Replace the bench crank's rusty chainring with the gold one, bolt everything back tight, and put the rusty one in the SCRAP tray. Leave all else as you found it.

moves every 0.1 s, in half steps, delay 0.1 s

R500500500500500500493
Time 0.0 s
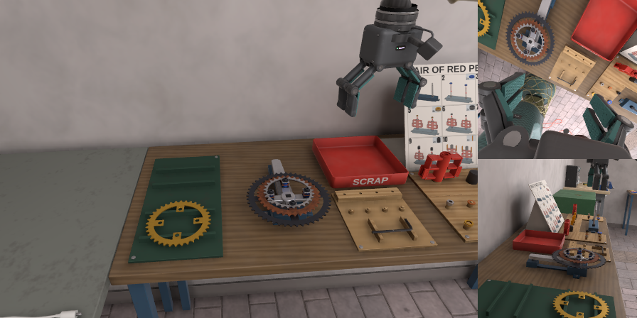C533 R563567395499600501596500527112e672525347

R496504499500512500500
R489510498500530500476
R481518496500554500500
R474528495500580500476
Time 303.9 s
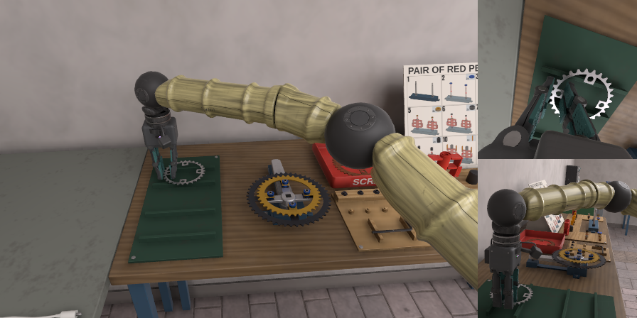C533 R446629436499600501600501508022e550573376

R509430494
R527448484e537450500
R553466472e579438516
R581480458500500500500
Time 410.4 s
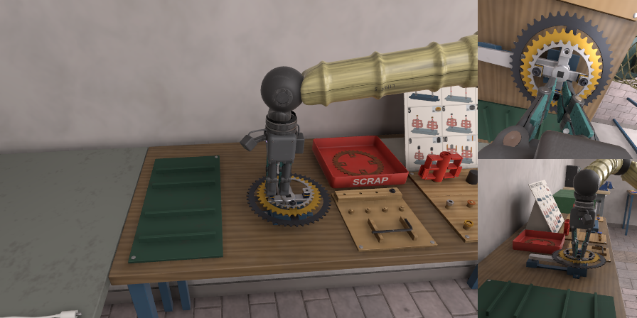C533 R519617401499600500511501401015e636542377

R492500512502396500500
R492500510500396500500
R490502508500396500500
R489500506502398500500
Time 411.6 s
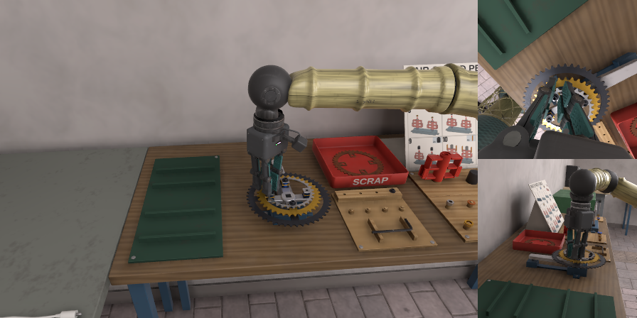C533 R512618403498600500565501576015e633565388

R500500498500498500500
R500500500500508500500
R503502503500542500500
R508502507500582500500
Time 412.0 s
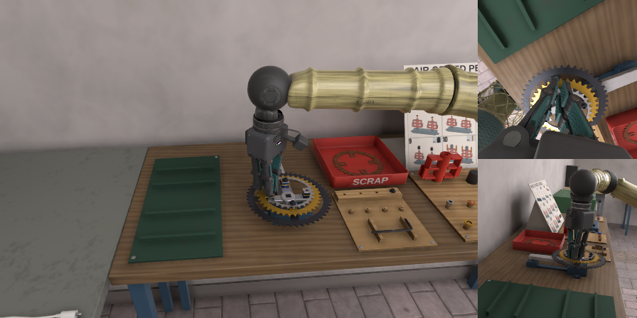C533 R512618403498600501565501576008e632566389

R510502508500602500500
R511502506500606500500e508478490
R513502503500606498500e510474488
R513502501500606498500
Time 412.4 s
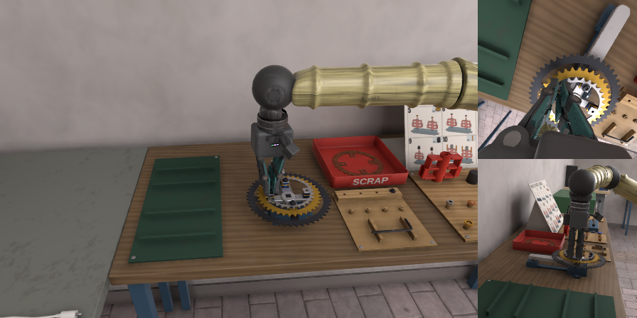C533 R515618404498600501599502510008e634561387

R512502498500606500500
R511502496500608500500
R511502494500606500500
R508502490498606500500
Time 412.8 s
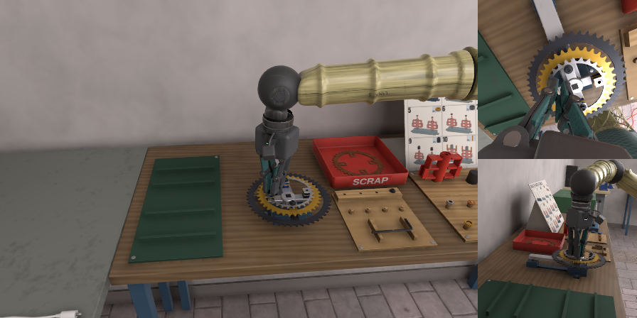C533 R517618403498600501576502435008e636553383

R506502491498606498500
R504502489498606498500
R501502487500608498500
R498502488500608500500
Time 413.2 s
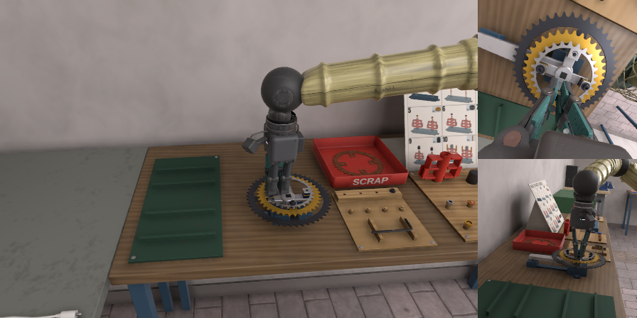C533 R518618401498600501507501400008e636544378

R496502489500606500500
R494502489500606500500
R492502490498608500500
R488502492498610500500
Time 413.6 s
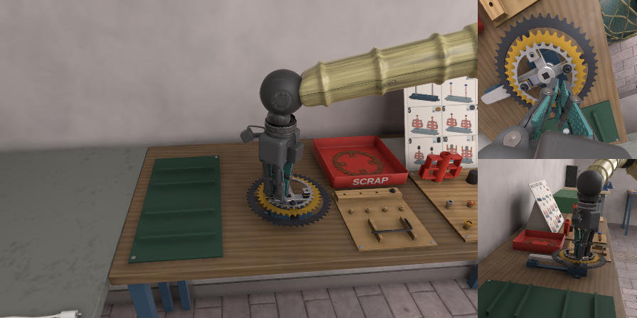C533 R517618398498600501432500426008e633534372

R489502494500602498500
R493502497500564498500
R498502498500524500500
R500502500
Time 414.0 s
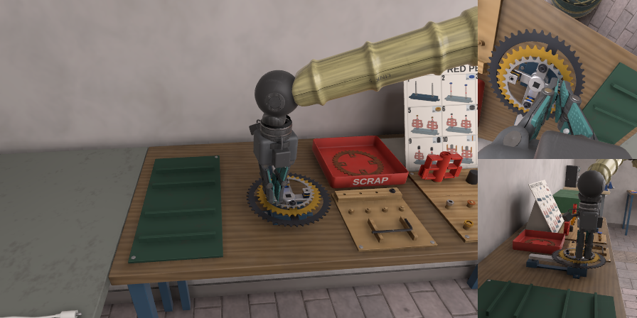C533 R515618397499600501403499477008e626524365

hold
R500502500500504500500
R496502501500528500500
R494502499500556500500
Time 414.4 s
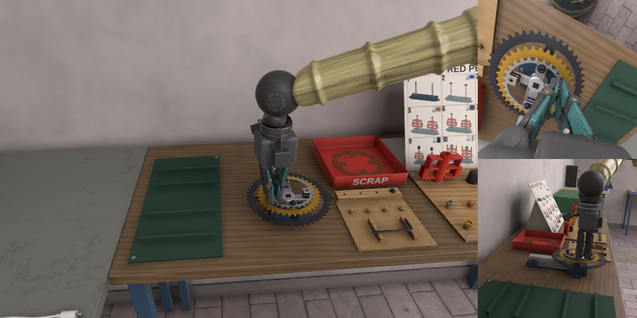C533 R515618397498600501402498482008e626524364

R490502500500570498500
R490502502500574498500
R490502502500574500500
R491502504500574500500
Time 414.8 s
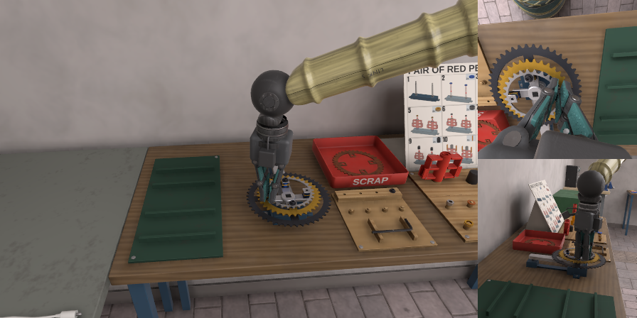C533 R513618397499600501406499534008e620517359

R493502506500574500500
R493502506500570500500
R495502503500544500500
hold
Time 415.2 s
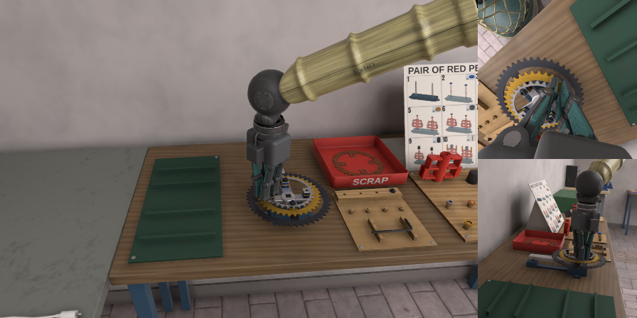C533 R512618398499600501435499576008e612511352

hold
R500500500500500500510
R500498500500500500506
hold
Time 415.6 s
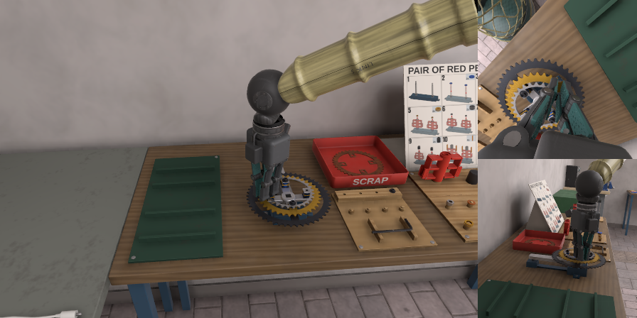C533 R512618398499600501437499578013e611510351

R500496500
R502482500500496500500
R506470501500488500500
R522476506500468500500
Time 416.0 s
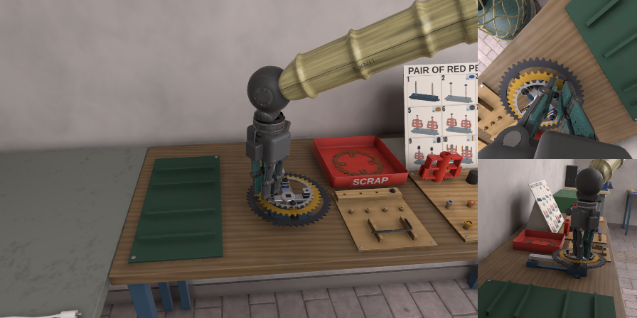C533 R512615398499600501435499576015e612510351

R539492510500442500500
R559502518500416500500
R572500520500398500500
R576500519500394500500
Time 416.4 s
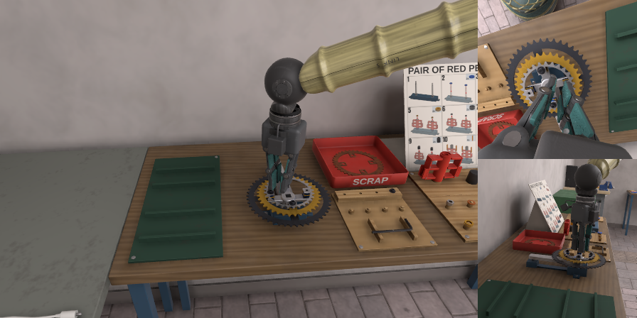C533 R522613401499600501406499535015e625515356

R572500520500394498500
R570502520500396498500
R570500520500398498500
R569498518500400500500
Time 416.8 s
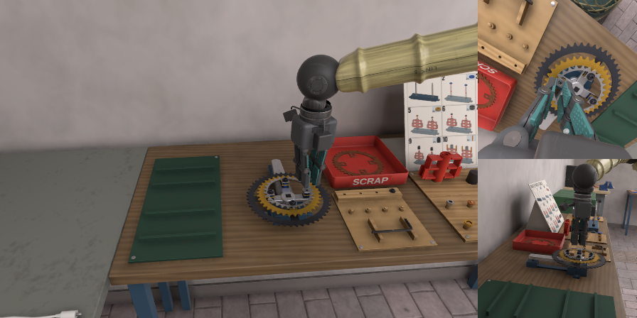C533 R538613405499600501409499458015e646528363

R567500518500400500500
R565500519500400498500
R565500519500402498500
R565500519500402498500
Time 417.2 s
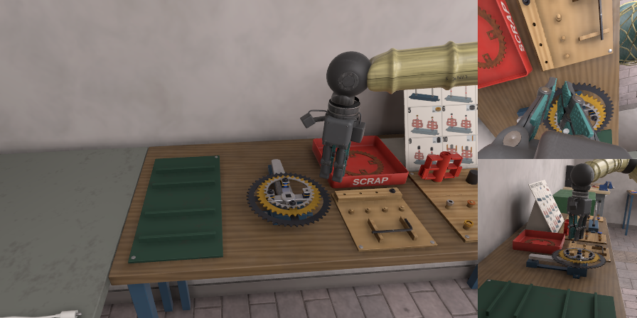C533 R553613410499600501463501407015e663540366

R565500519500404500500
R565500517500406500500
R565500517500406498500
R563500517500406498500
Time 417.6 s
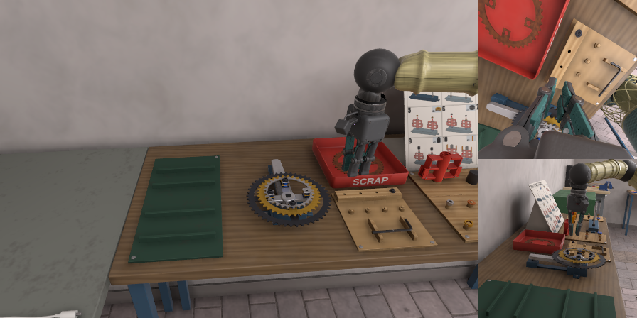C533 R568613414499600501533501406015e677551365

R561500518500406498500
R561500518500408500500
R561498518500408500500
R561500516500410498500
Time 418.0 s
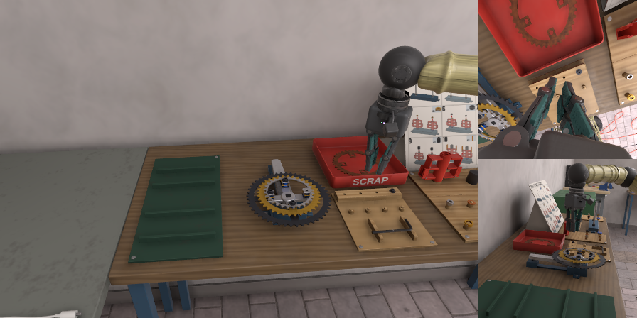C533 R582613418499600501586501450015e688560362

R561502516500412498500
R546516513500432500500
R526536507500460500500
R511554504502482498500
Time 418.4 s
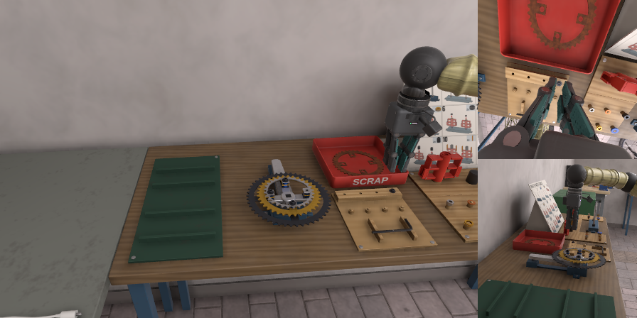C533 R594616421499600500600501504015e696567359

R502558500
R498542498500498500500
R498518498
hold
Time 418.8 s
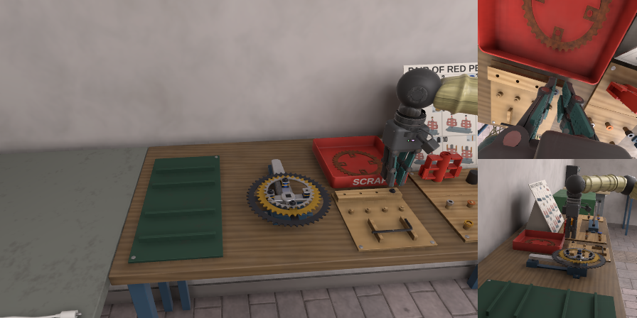C533 R594626421500600501600500509015e698571359

hold
hold
hold
R500508500
R500518500e503514503
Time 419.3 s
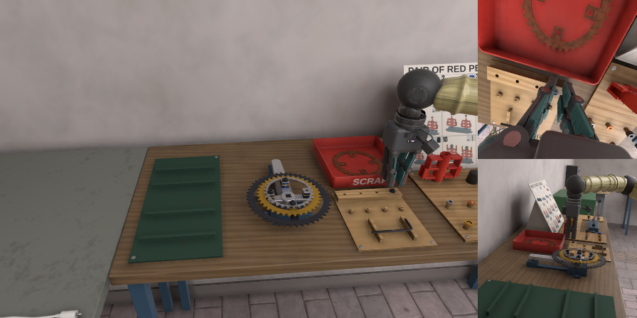C533 R595626421499600501600500509015e698572359

R500524500
R500522500
R498512500
hold
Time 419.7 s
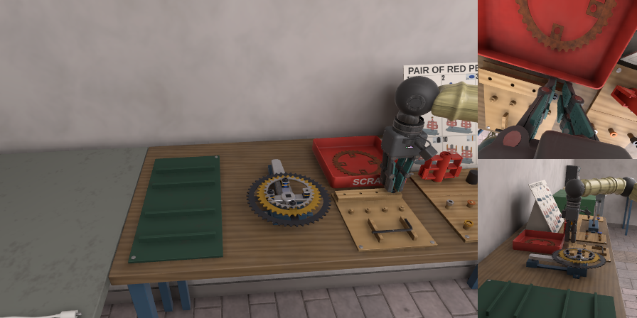C533 R595631421500600501600500509015e698574360

hold
R500498498500500500485
hold
hold
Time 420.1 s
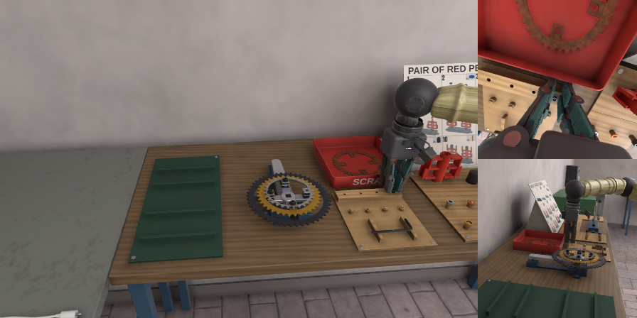C533 R595631421500600501600500509012e698574360

R498500500
hold
hold
hold
R500480498
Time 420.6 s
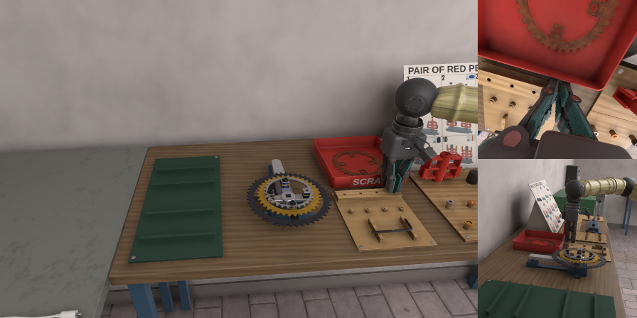C533 R595631421500600501600500509008e698574360

R500458498
R500434500
R498424498
R485432495500498500500
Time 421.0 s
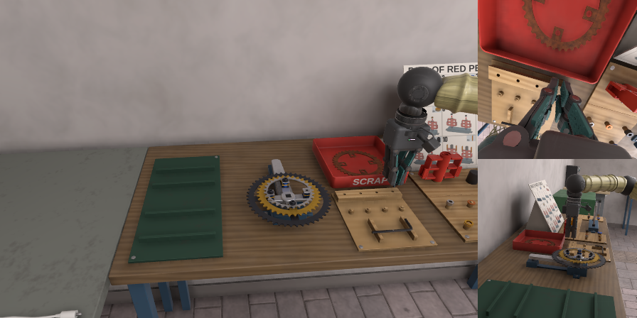C533 R595623421499600501600501509008e698571359

R465450491500492500500
R427474483500482500500
R394490473500474500500
R376500467500470500500e421476550
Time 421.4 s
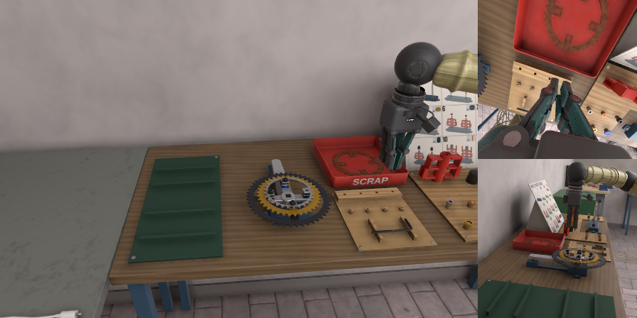C533 R587612419499600501599501516008e692565361

R374500465500470500500e414478549
R376502467500470502500e410478546
R376500467500470502500e407480542
R379498469500470502500
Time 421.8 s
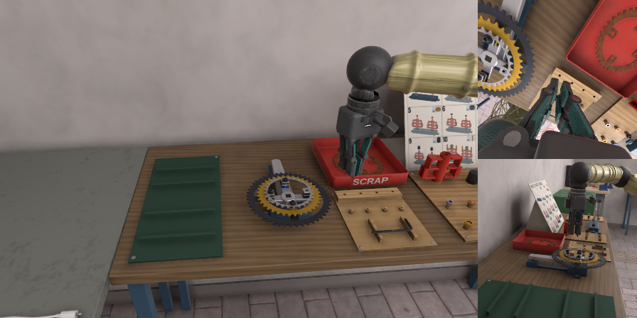C533 R560612412500600501593500538008e673559372

R387502471500472502500
R418508479500480502500
R455516489500490502500
R485512495
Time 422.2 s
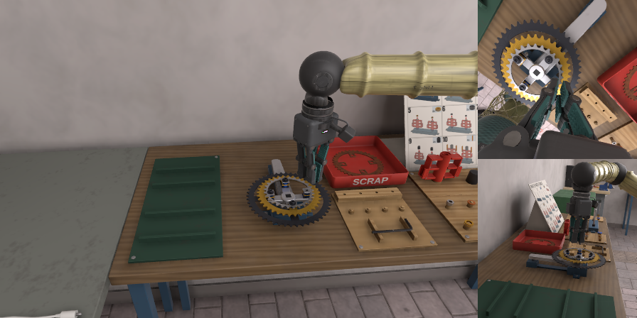C533 R536613406500600501583500555008e654556379

hold
hold
hold
hold
